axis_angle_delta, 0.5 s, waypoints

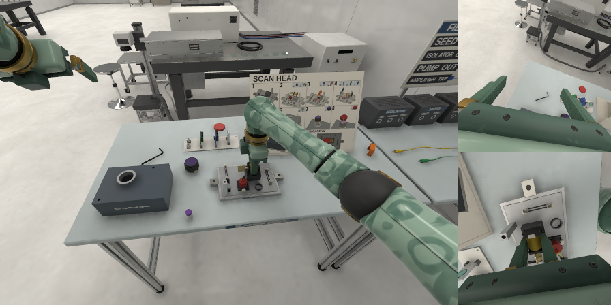R 571 -43 61, 0 0 -100, -98 -18 0, 25. L 537 405 355, 72 27 -64, 34 -94 -1, 110. Base. Camera 143 6 531, 72 5 -69, 7 -100 0

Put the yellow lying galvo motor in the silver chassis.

right position: 0.0 -0.1 0.8; rotation: -0.99 0.08 -0.09 0.2; gripper: 3.7
left position: 0.1 0.0 0.0
base: 0.0 0.0 0.0
